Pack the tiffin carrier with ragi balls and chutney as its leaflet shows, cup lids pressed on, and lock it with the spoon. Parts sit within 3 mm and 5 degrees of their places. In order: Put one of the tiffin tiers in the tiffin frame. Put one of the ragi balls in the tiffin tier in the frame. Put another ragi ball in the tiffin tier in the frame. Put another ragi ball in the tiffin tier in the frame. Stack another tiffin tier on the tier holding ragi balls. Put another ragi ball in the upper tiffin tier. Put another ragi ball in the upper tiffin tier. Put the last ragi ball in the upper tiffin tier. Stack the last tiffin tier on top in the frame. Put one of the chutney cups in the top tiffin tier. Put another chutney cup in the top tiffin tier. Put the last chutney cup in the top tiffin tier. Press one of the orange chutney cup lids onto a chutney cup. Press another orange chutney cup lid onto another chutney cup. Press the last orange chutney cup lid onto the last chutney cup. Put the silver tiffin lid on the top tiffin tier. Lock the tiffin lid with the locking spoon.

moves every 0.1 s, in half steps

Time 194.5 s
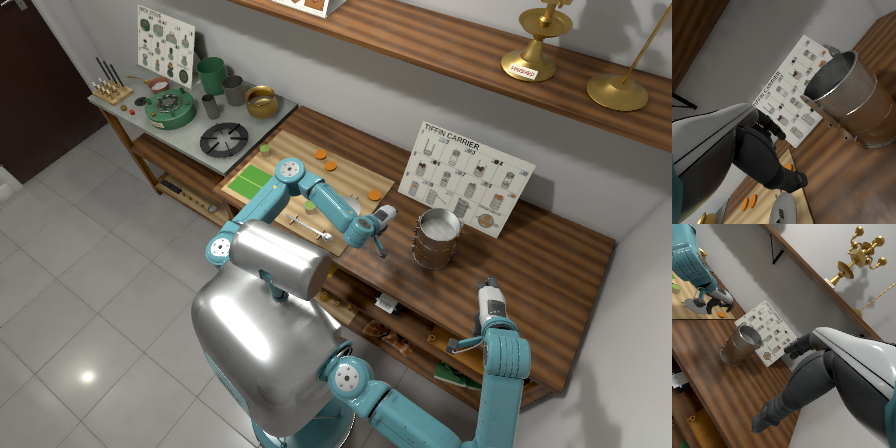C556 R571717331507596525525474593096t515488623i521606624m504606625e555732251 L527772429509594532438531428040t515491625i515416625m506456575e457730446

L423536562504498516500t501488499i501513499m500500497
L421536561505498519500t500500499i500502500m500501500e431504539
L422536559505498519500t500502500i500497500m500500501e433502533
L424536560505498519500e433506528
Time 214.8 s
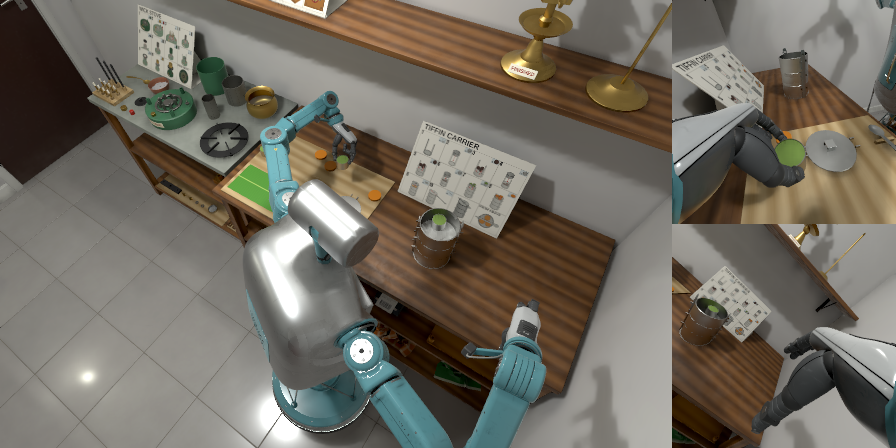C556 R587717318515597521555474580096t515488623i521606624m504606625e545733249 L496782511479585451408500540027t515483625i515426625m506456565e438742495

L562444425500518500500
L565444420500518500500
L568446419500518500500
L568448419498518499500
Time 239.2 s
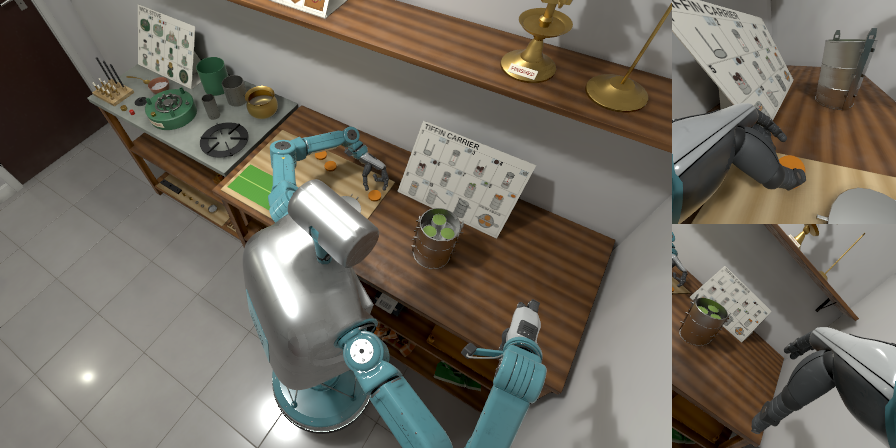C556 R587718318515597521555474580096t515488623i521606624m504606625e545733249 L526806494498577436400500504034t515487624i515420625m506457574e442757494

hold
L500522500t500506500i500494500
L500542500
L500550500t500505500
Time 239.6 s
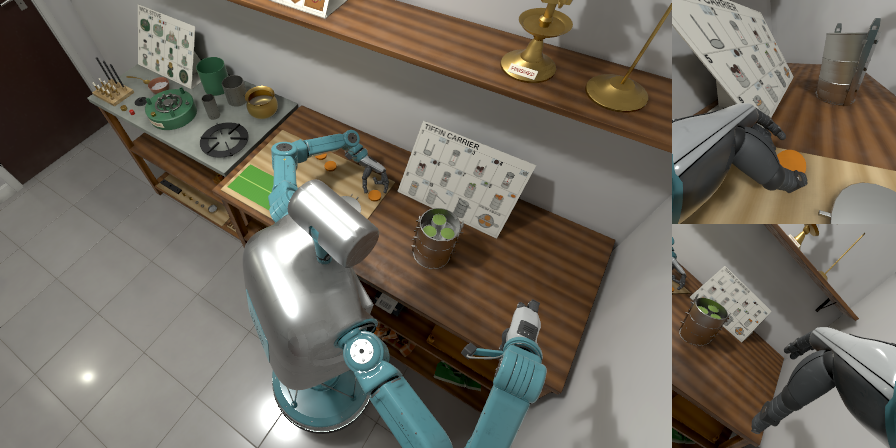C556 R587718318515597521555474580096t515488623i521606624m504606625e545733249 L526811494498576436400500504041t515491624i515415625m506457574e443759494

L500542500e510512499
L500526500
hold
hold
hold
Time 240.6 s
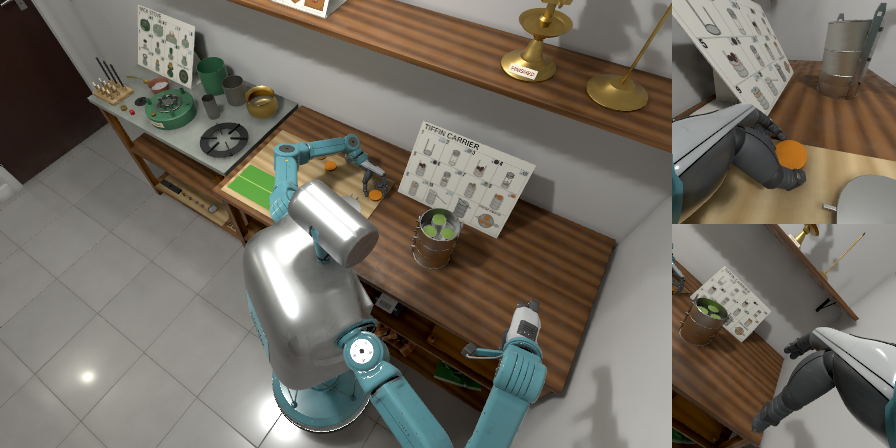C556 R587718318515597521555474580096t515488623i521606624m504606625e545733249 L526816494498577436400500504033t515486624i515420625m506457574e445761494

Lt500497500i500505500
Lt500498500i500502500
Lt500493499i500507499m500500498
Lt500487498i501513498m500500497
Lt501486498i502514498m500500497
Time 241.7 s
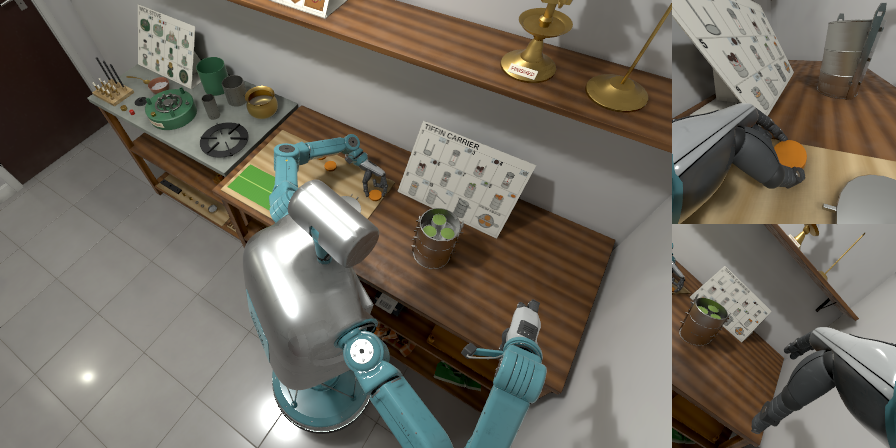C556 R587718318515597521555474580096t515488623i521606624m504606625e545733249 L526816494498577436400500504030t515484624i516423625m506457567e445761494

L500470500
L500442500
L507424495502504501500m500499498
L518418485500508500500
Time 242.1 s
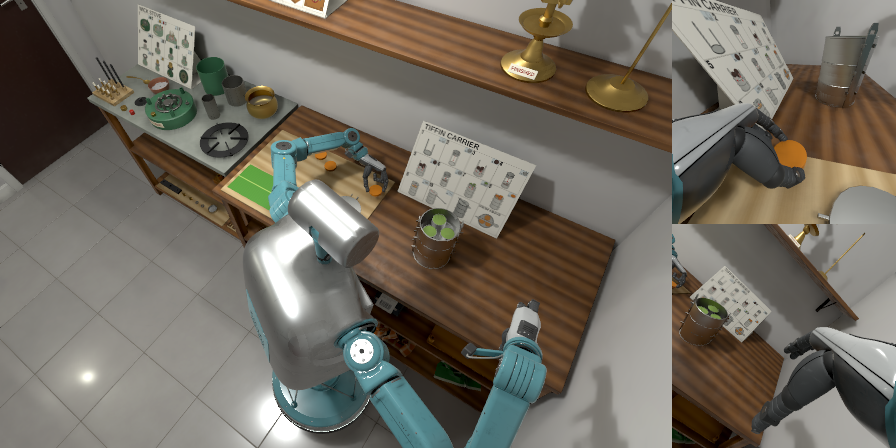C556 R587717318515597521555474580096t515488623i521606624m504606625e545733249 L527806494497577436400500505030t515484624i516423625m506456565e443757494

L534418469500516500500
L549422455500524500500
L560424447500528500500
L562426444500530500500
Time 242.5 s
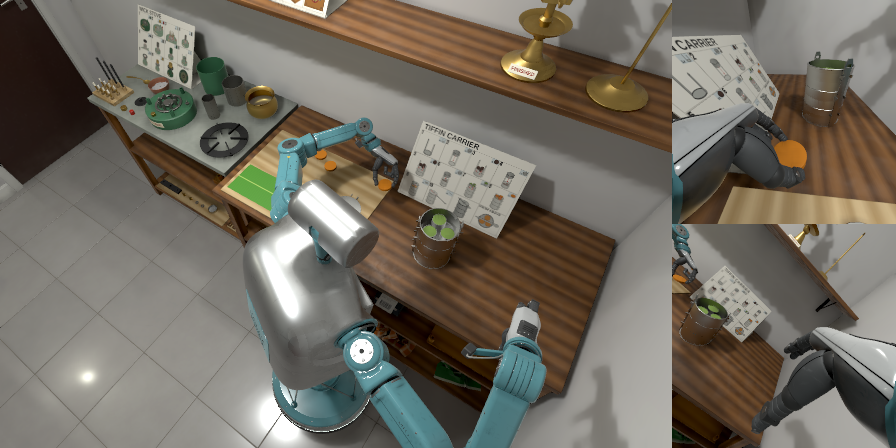C556 R587718318515597521555474580096t515488623i521606624m504606625e545733249 L536789486487577437402500520030t515484624i516423625m506456563e453757495

L562428441500530500500e592492497
L563428439500530500500e597484491
L563430435498532499500e601480485
L559436430500534500500
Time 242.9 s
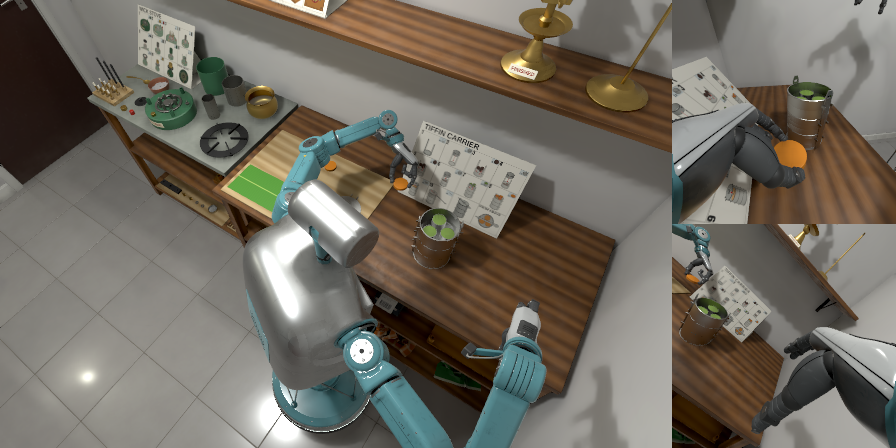C556 R587717318515597521555474580096t515488623i521606624m504606625e545733249 L548774473474577442409500541030t515484624i516423625m506456563e473754494

L556446424500534500500
L552452417500536500500
L546464411500538500500
L540474407500538500500
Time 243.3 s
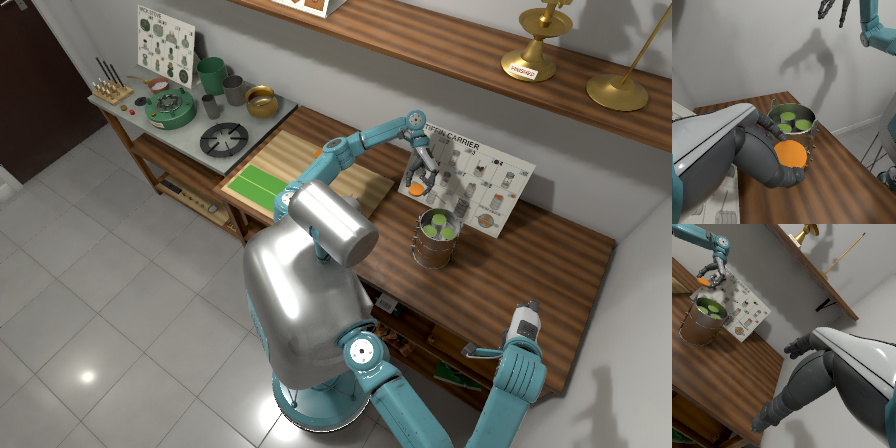C556 R587717318515597521555474580096t515488623i521606624m504606625e546733249 L558764456459577451423500564030t515484624i516423625m506456563e494749485

L532486405500536500500
L528494403500536500500
L526500402500538500500e567482435
L523506405500536500500
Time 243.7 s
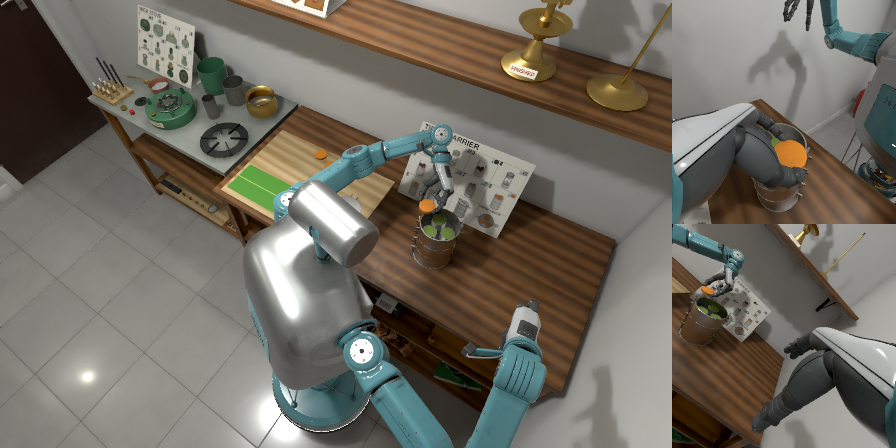C556 R587717318515597521555474580096t515488623i521606624m504606625e546733249 L564762436447577464443500582030t515484624i516423625m506456563e510746473

L518522425500528500500
L512536447500520500500
L506530473498510499500
hold
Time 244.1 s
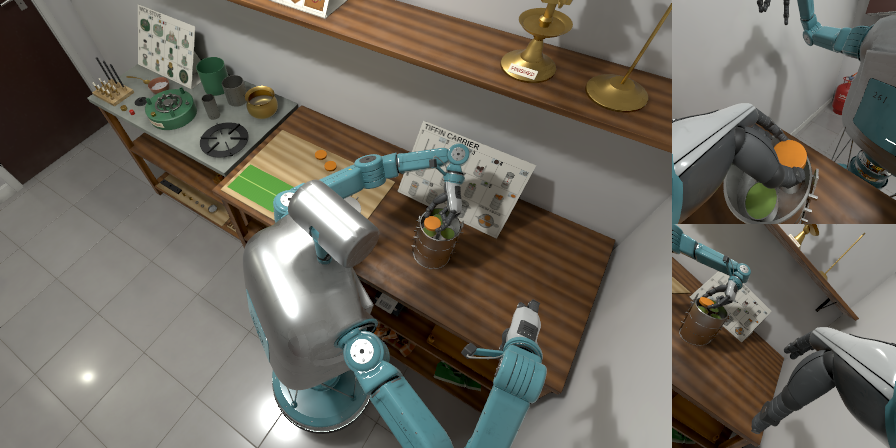C556 R587718318515597521555474580096t515488623i521606624m504606625e545733249 L566767424442576472457500590030t515484624i516423625m506456563e518747463

hold
hold
hold
hold
hold
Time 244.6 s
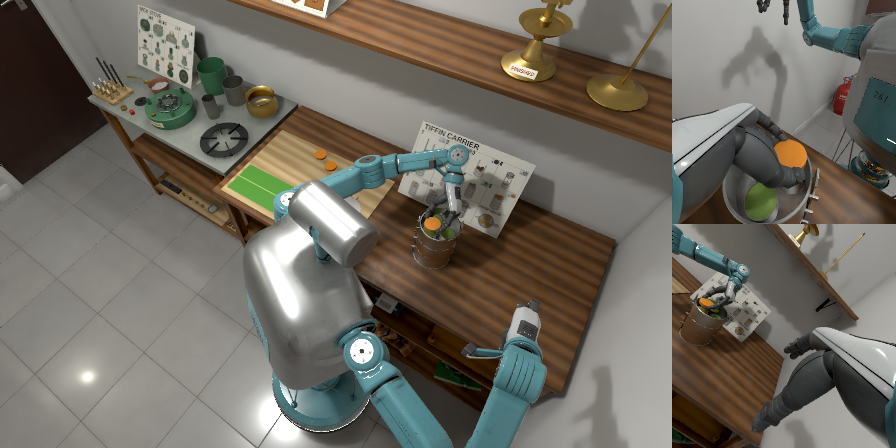C556 R587718318515597521555474580096t515488623i521606624m504606625e545733249 L566768424442577472457500590030t515484624i516423625m506456563e517747463

L497524501
L497548501501502503500
L499546502
L500530500
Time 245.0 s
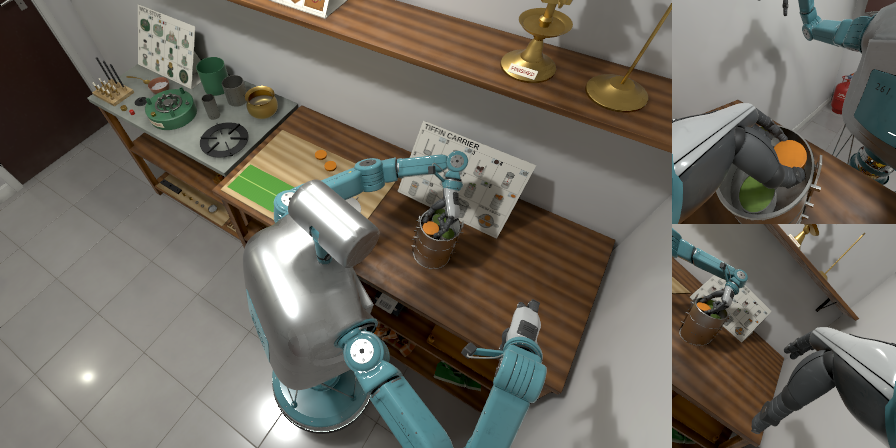C556 R587718318515597521555474580096t515488623i521606624m504606625e545733249 L566775425441576472457500590030t515484624i516423625m506456563e517751463

L500520500
L500516500
L500510500
hold
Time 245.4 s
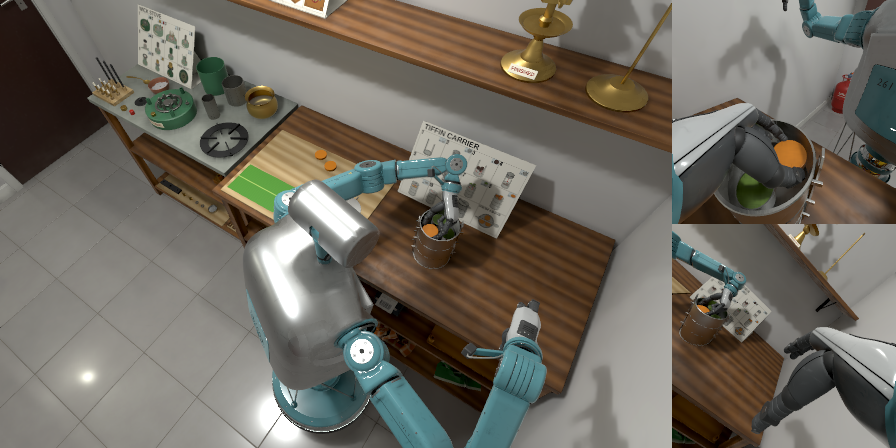C556 R587718318515597521555474580096t515488623i521606624m504606625e545733249 L566778425441576473457500590030t515484624i516423625m506456563e517753463

hold
Lt502485498m500499499
hold
hold
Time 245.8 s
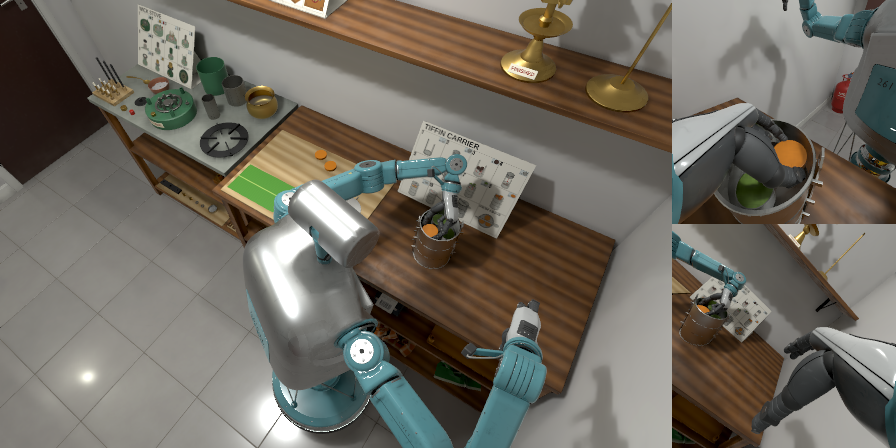C556 R587718318515597521555474580096t515488623i521606624m504606625e545733249 L566778425441576473457500590031t516484624i516423625m506455563e517753463

L499500497t502478496i501522496
L499502497t502476495i502524495
L499506497t502475494i502525494
L501510498
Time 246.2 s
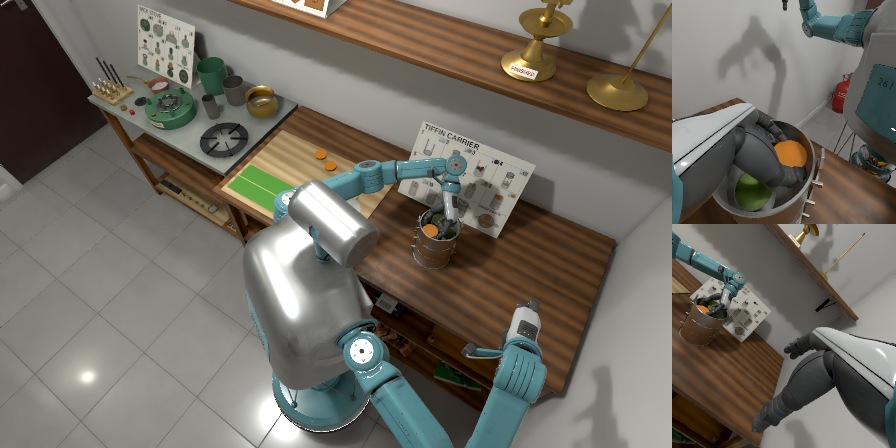C556 R587717318515597521555474580096t515488623i521606624m504606625e545733249 L566778424441576473457500590030t516484624i515424625m506455563e517753463

L501514498i503524494
L501518498t500475495
L500516500
hold
L498508499
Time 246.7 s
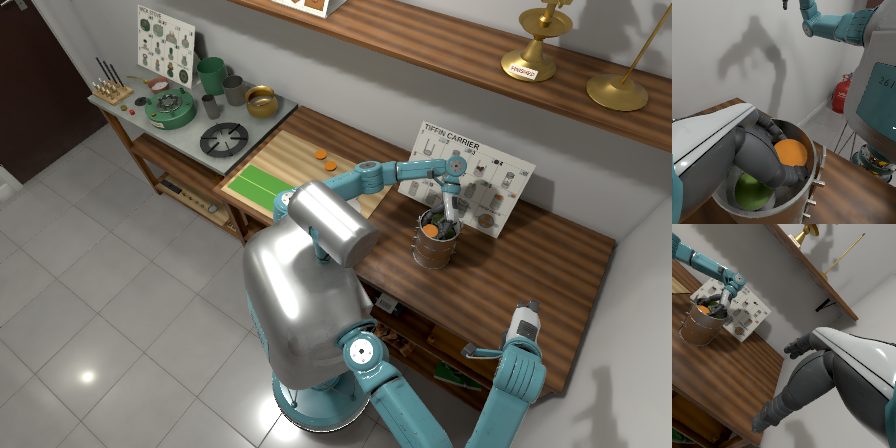C556 R586717318515597521555474580096t515488623i521606624m504606625e545733249 L566779424441576472457500590030t519485624i515425625m506455563e517753462

L498504499t497474495
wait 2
L500506500
hold
Lt497474495
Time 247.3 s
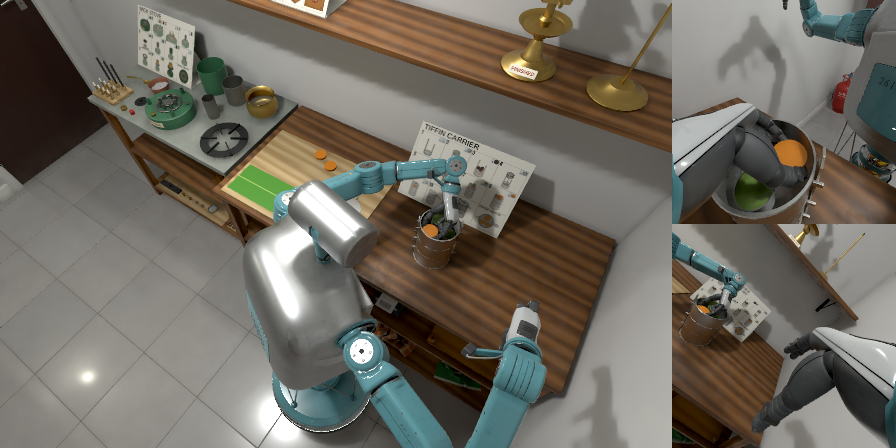C556 R587717318515597521555474580096t515488623i521606624m504606625e545733249 L566779424441576472457500590030t518485624i515425625m506455563e517753462

Lt498487498i501512498
Lt501500500i500501500
Lt500501500i500499500
Lt500501500i500498500
Lt499501500i500498500
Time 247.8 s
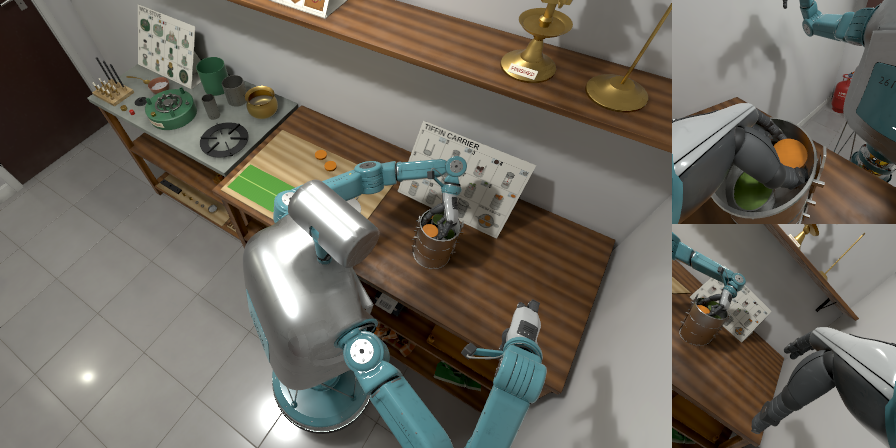C556 R587718318515597521555474580096t515488623i521606624m504606625e545733249 L566779424441576473457500590034t519487624i515423625m506455563e517754462

Lt499502500i500498500
Lt499504500i500497500
Lt500503500
Lt499501500i500497500m500501505
hold
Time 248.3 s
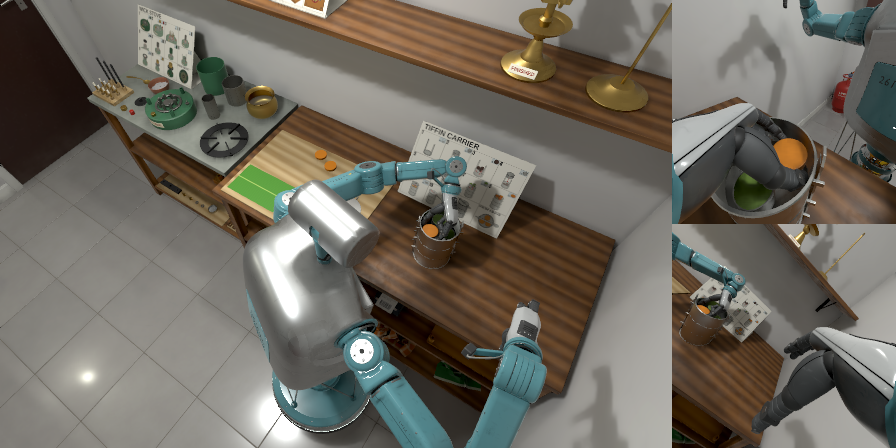C556 R587717318515597521555474580096t515488623i521606624m504606625e545733249 L566780424441576473457500590038t518490624i515420625m506455563e517754462

Lt498500500m500501505
Lt499500500
Lt499499500m500501503
Lm500500504
Lt499499500m500500504
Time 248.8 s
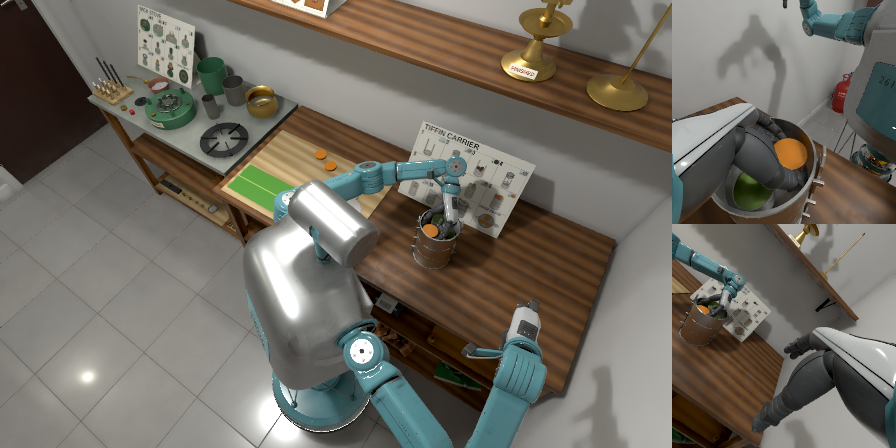C556 R587717318515597521555474580096t515488623i521606624m504606625e545733249 L566780424441576473457500590037t516489624i515418625m506457570e517754462

L499496502m500500504
L499480502
L500462504
L498446515502496497500
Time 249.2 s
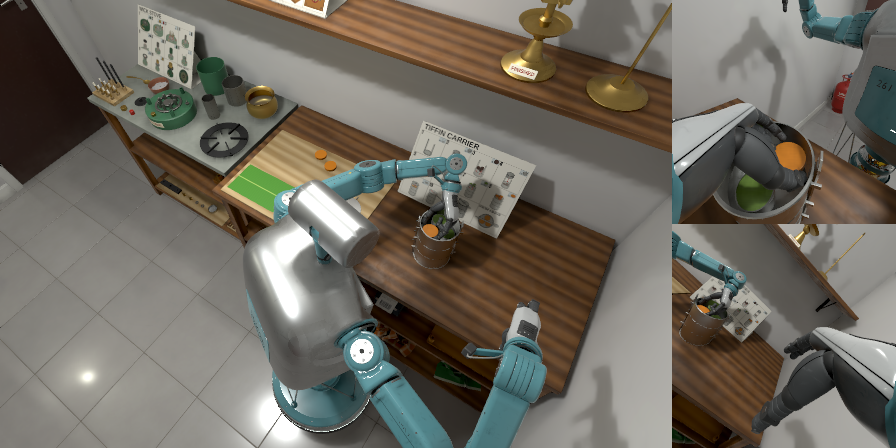C556 R587718318515597521555474580096t515488623i521606624m504606625e545733249 L566776424441576473457500590037t515489624i515418625m506457574e517752463

L493440533507492492500e481466533
L479458564512486486500e455476562
L466480591518482480500e431490580
L461494604520478477500e415500583
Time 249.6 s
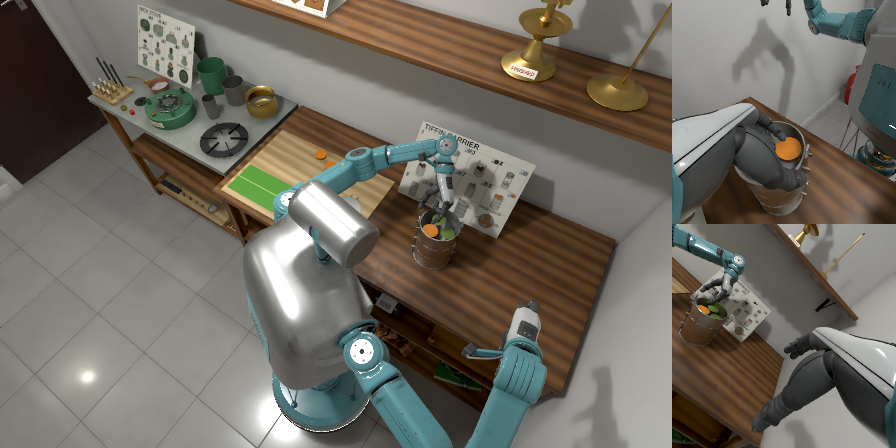C556 R587718318515597522555474580096t515488623i521606624m504606625e545733249 L562767437451584475449496586037t515489624i515418625m506457574e508747474

L461496604520478477500e410498573
L461498604520478477500
L461498604521480475500
L459500603521480475500
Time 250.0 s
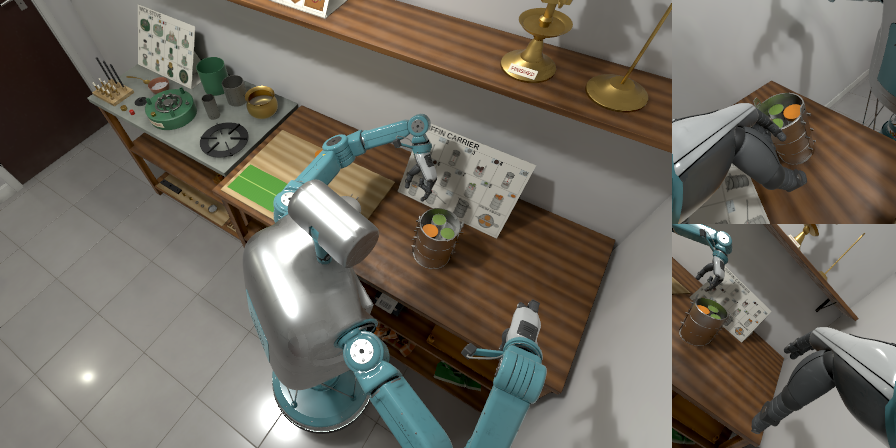C556 R587717318515596522555474580096t515488623i521606624m504606625e545733249 L555767459471594482435495576037t515489624i515418625m506457574e490747488

L456502600522478478500
L451508594524478479500
L447512592524478479500e396494528
L442518589525478480500
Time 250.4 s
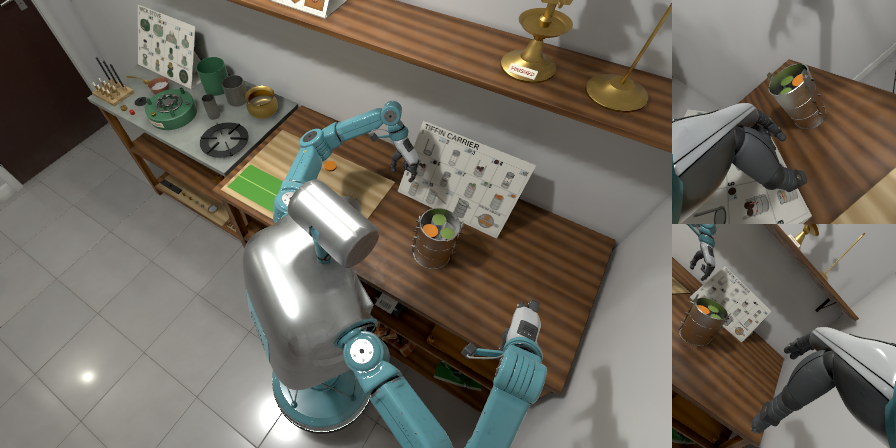C556 R587718318515597522555474580096t515488623i521606624m504606625e545733249 L546769480489599495423495563037t515489624i515418625m506457574e469747496

L439522585526478483500
L433528579526480483500
L430532577526480483500
L426538573528478484500
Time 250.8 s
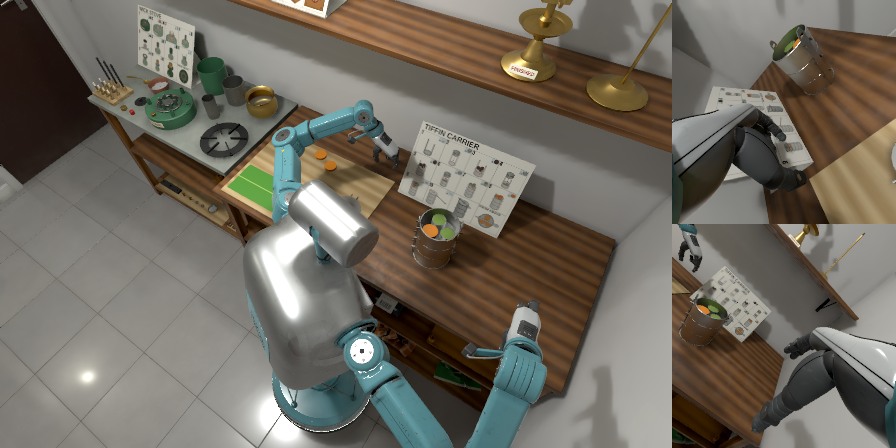C556 R587718318515597522555474580096t515488623i521606624m504606625e545733249 L533774498502599513413495549037t515489624i515418625m506457574e445745497

L423542566529478486500
L419546560528480488500
L419548557528480488500
L418554554528478491500e415448456
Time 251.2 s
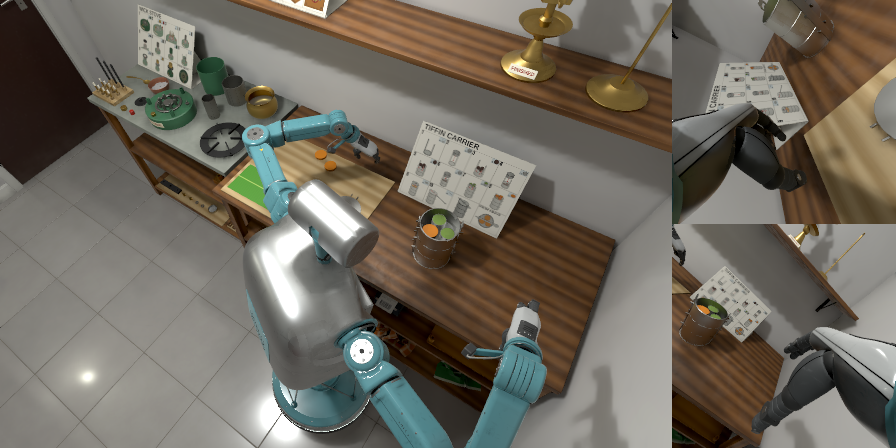C556 R587718318515597522555474580096t515488623i521606624m504606625e545733249 L516784512507594534406495534037t515489624i515418625m506457574e422735490

L417554552528478491500
L418554550528480491500
L416556549528480491500
L417554547528480491500
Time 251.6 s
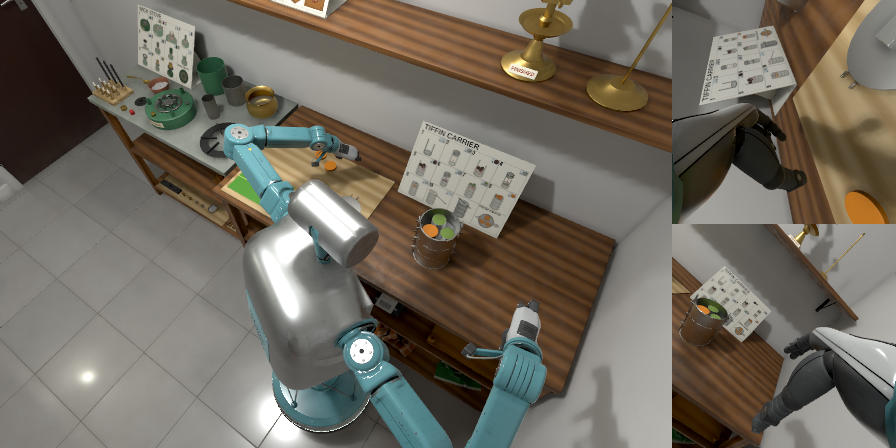C556 R587718318515597521555474580096t515488623i521606624m504606625e545733249 L499795524506584554402495518037t515489624i515418625m506457574e410726481

L417554547526482492500e454528467
L427548543526484492500e452556468
L440542537522484494500
L465526521514490496500
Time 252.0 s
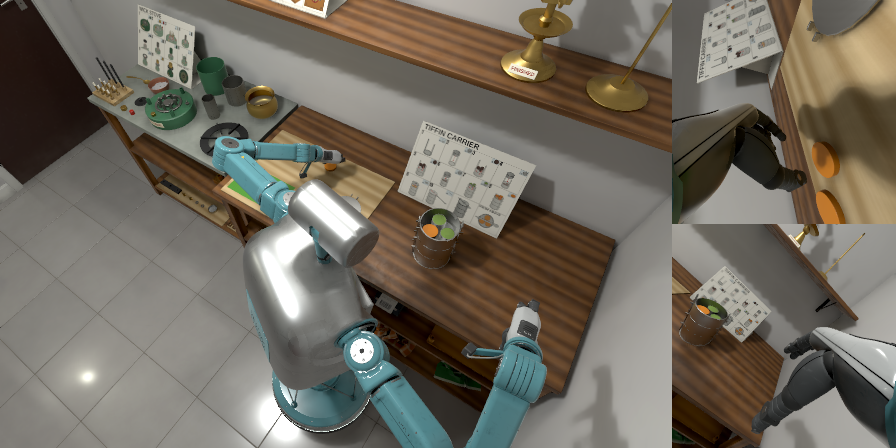C556 R587717318515597522555474580096t515488623i521606624m504606625e545732249 L485804533504574567400499507037t515489624i515418625m506457574e401734475

L486512508
hold
hold
hold
hold
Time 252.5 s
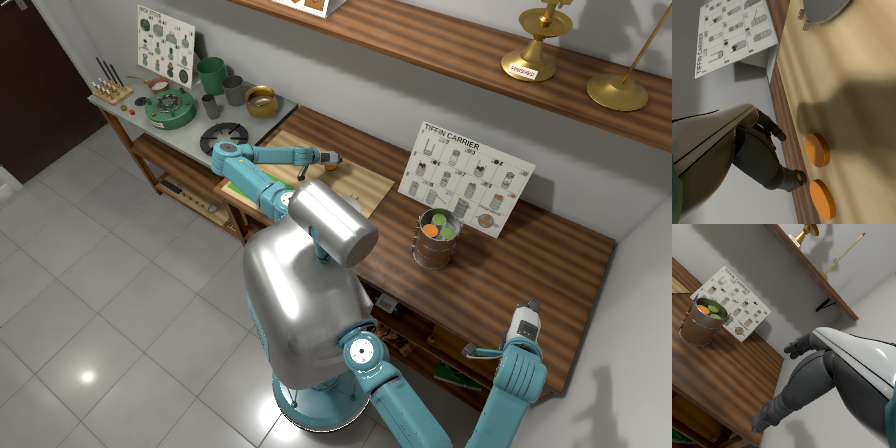C556 R587718318515597521555474580096t515488623i521606624m504606625e545732248 L481806535503572570400500504037t515489624i515418625m506457574e400737474

hold
L498522499t500503500i500496500
L497544498
L498550499t500503500
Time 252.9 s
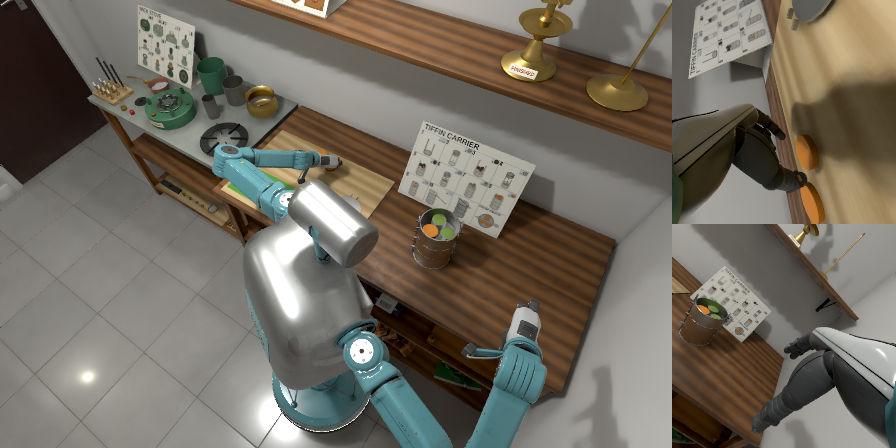C556 R587718318515597521555474580096t515488623i521606624m504606625e545732248 L481812534502572570400500504040t515491624i515415625m506457574e400740474

L500542500
L500524500
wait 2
L500500500
hold
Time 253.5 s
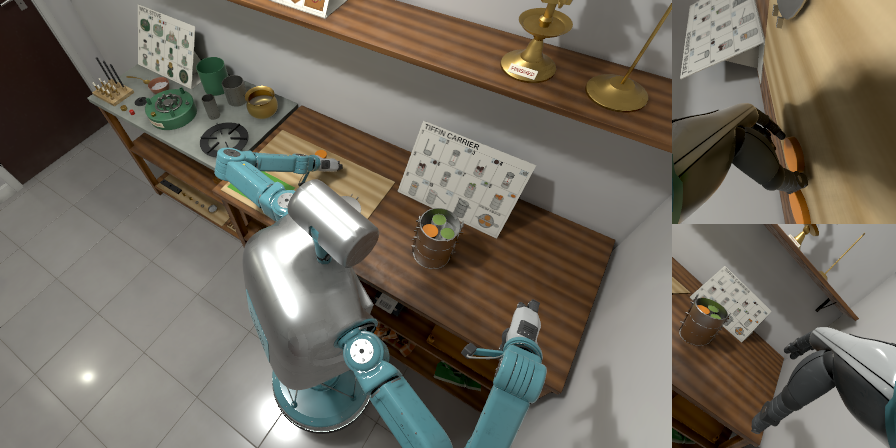C556 R587718318515597521555474580096t515488623i521606624m504606625e545732249 L481816534502572570400500504041t515492624i515414625m506457574e401744475

Lt500495500i500506500
hold
Lt500495500i500506500
Lt500496500i500505500
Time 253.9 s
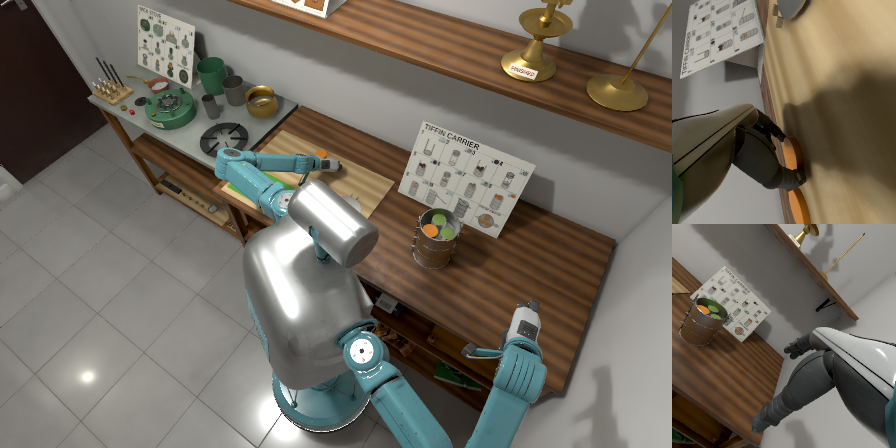C556 R587718318515597521555474580096t515488623i521606624m504606625e545732249 L481816534502572570400500504034t515487624i515421625m506457574e401744475

Li500505500
Lt500497500i500505500
Li501504500
Lt501491499i501509499m500500497
Lt501485498i502513498
Lt501486498m500500497
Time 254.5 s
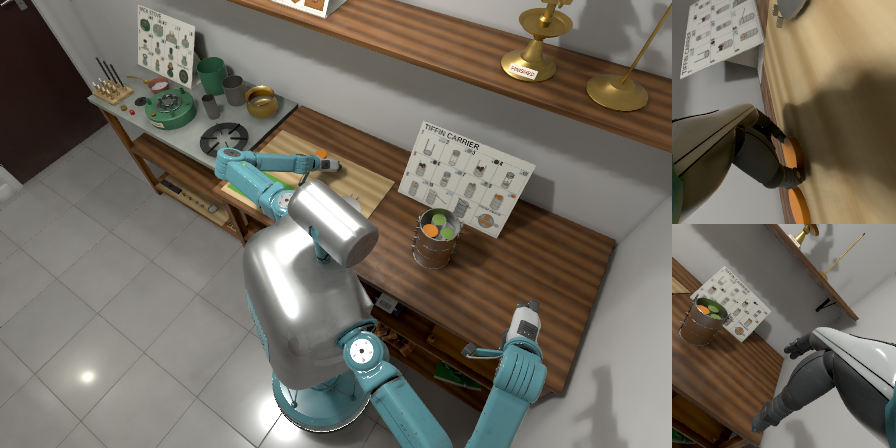C556 R587718318515597521555474580096t515488623i521606624m504606625e545732249 L481816534502572570400500504030t515485624i515423625m506456571e401744475

Lt501484498i502515498m500500497
Lm500500497
Lm500500497
Lm500500497
hold
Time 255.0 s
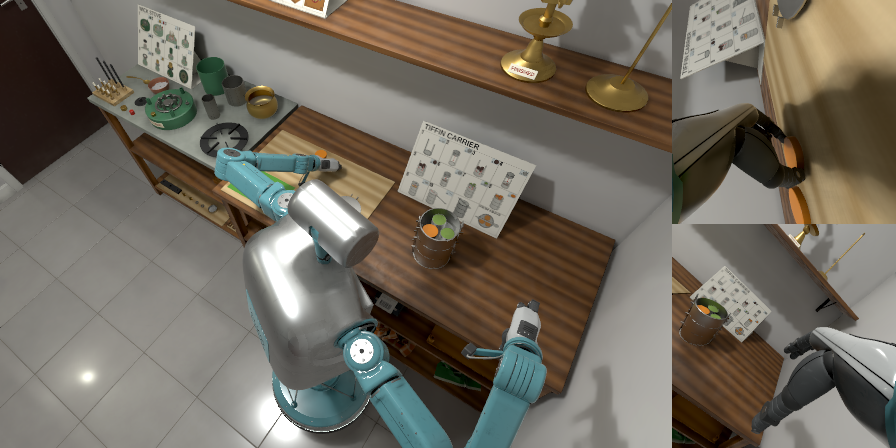C556 R587718318515597521555474580096t515488623i521606624m504606625e545732248 L481816534503572570400500504030t515485624i516424625m506456567e401744475

Lm500500497
hold
hold
L498502499m500499498
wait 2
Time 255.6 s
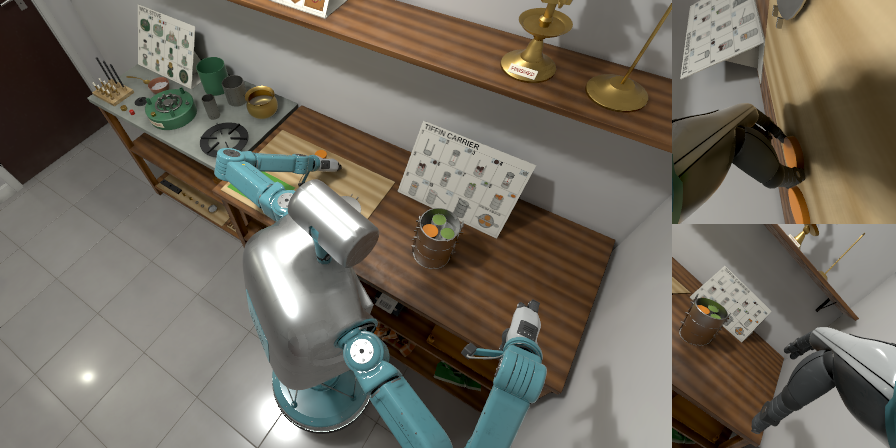C556 R587718318515597521555474580096t515488623i521606624m504606625e545732248 L481816534503572570400500504031t515485624i516424625m506455563e400744474

hold
L499472502
L502442501
L516426493
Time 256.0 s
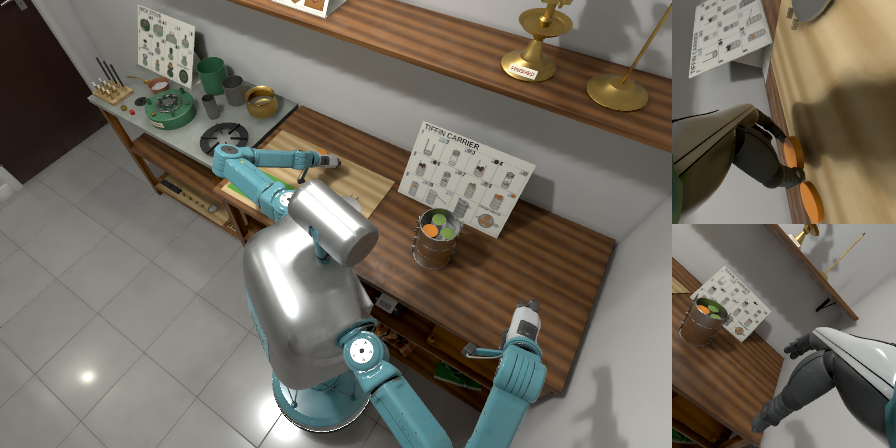C556 R587718318515597521555474580096t515488623i521606624m504606625e545732249 L481808534502572570400500504031t515485624i516424625m506455563e400740474

L533426482500502500500
L559442469500504500500
L580460461500506500500
L593468454500506500500e541520537
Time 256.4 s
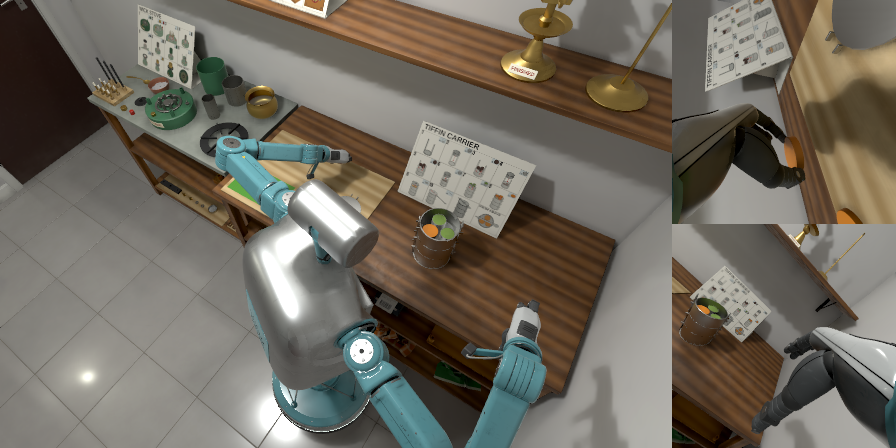C556 R587718318515597521555474580096t515488623i521606624m504606625e545732248 L495797527504572569400500507031t515485624i516424625m506455563e403734477

L596470454500506500500
L595470451
L595472451500504500500t502485498i500515497
L593472450500506500500
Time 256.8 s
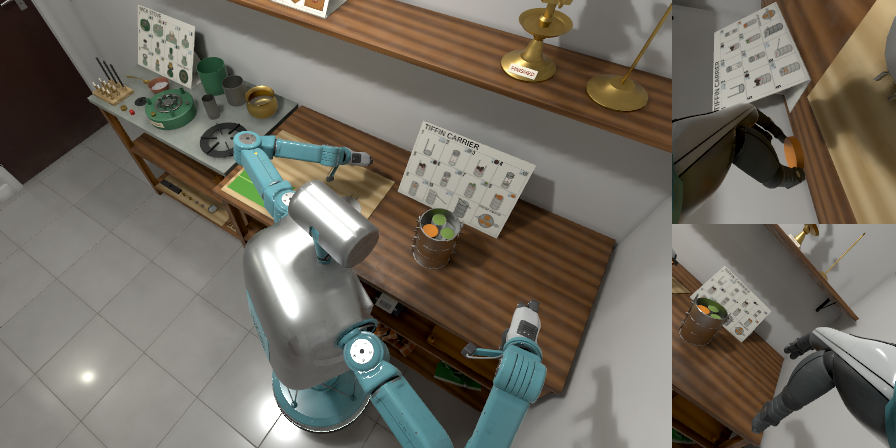C556 R587717318515597521555474580096t515488623i521606624m504606625e546733249 L515791517507572569401499510031t515485624i515424625m506455563e415738486

L592472449500506500500
L589472443501506498500
L586470439501506498500
L582470434500506500500
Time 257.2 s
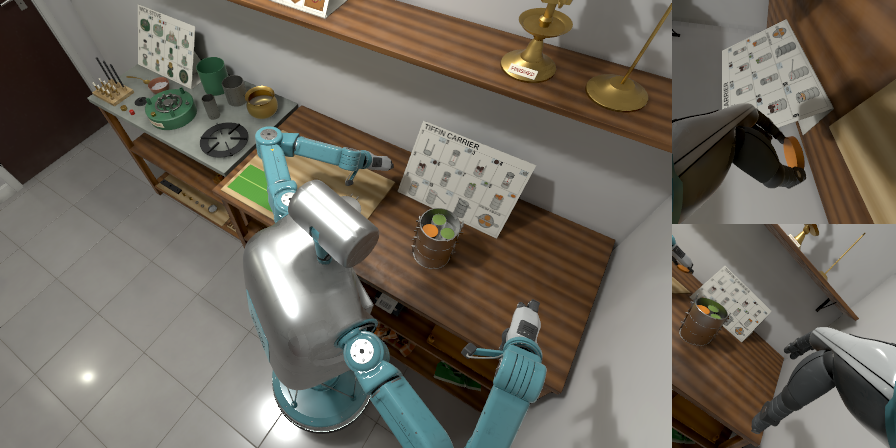C556 R587718318515597521555474580096t515488623i521606624m504606625e546733249 L533785505510572569401500514031t516485625i514424625m506455563e433742494

L579470430500506500500e599502520
L575470426500506500500e600496514
L570470423500506500500e603494506
L564472417500506500500
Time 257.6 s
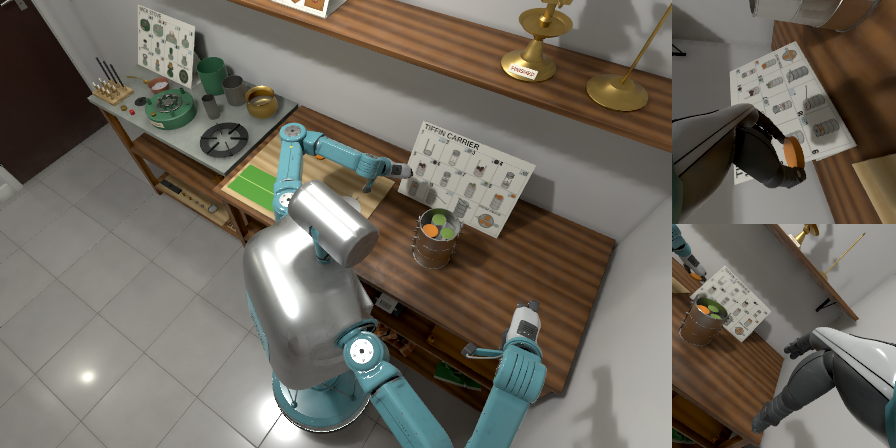C556 R587718318515597521555474580096t515488623i521606624m504606625e545733249 L549779489512572568402500518031t516485625i514424625m506455563e454742497

L559470414
L554470411500504500500t500485498i503515498
L551470407500506500500
L546470404500506500500e597482473
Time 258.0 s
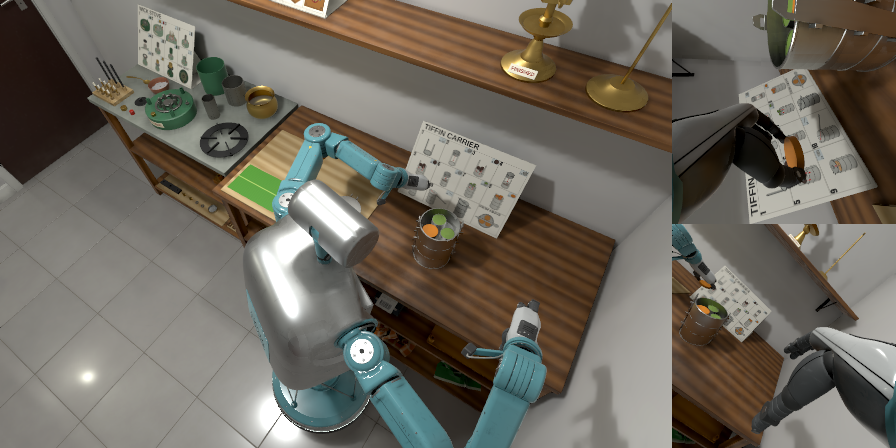C556 R587718318515597521555474580096t515488623i521606624m504606625e545733249 L560773469515572568402499522031t516485625i515424625m506455563e475741494

L543472402500506500500e598478462
L542472404500506500500e591480458
L542472404500506500500e593484447
L542472404500506500500e587478442
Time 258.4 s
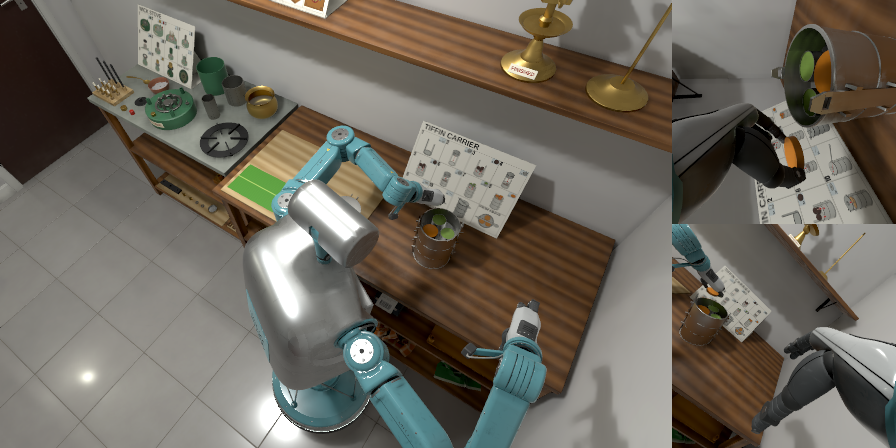C556 R587718318515597521555474580096t515488623i521606624m504606625e545733249 L569767449517572567403499526031t516485625i516424626m506455563e495736485

L541476406501506498500
L532498424
L521522447498504499500
L511522474
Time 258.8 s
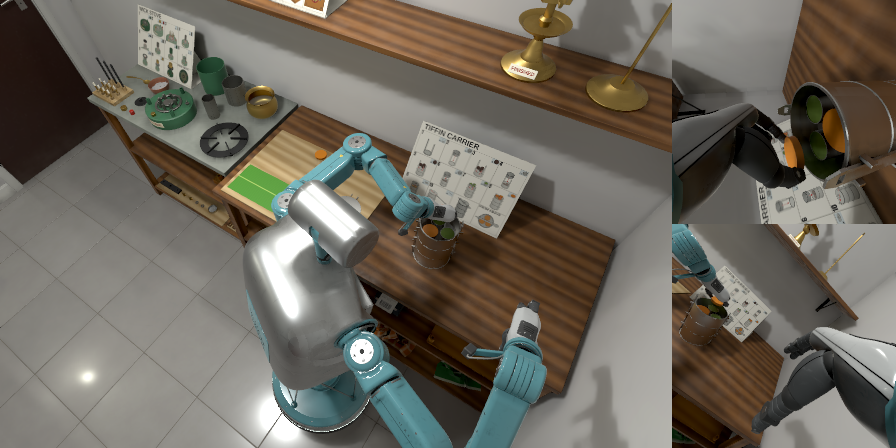C556 R587718318515597521555474580096t515488623i521606624m504606625e545733249 L574767435519572567404500528031t516485625i516424626m506455563e508735475

hold
hold
L500500500
hold
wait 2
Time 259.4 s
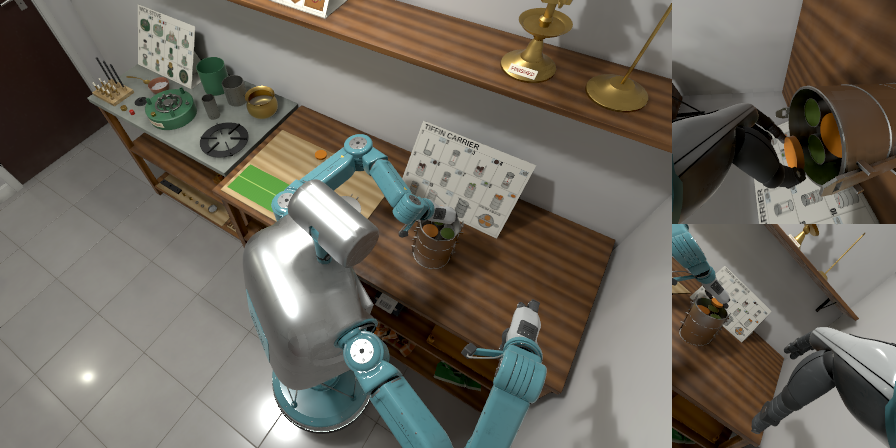C556 R587718318515597521555474580096t515488623i521606624m504606625e545733249 L575768434520572566404500529031t516485625i516424626m506455563e509736474

L500524500502500501500
L500546500
L500544500
L500530500
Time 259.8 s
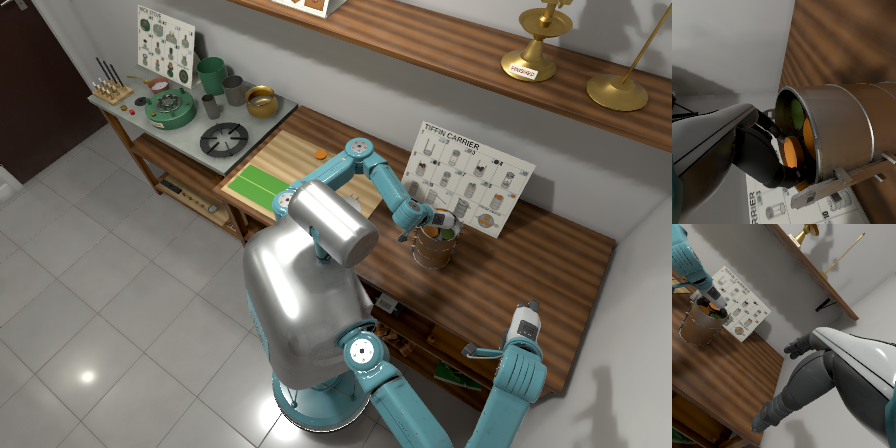C556 R587718318515597521555474580096t515488623i521606624m504606625e545733249 L575775434519572567404499529031t516485624i516424626m506455563e509740474

L498520499
L500516500
hold
hold
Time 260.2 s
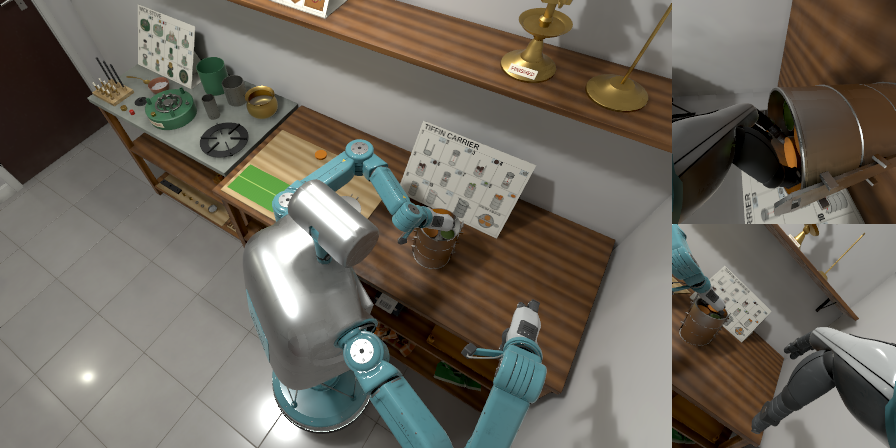C556 R587718318515597521555474580096t515488623i521606624m504606625e545733249 L575778434520572567404499529031t516485625i516424626m506455563e509742474

L500500500
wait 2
L498500499t501478496i502522495
L498502496t501476495i502524494
L498506496t501474495i502525494
L498510499t502474495
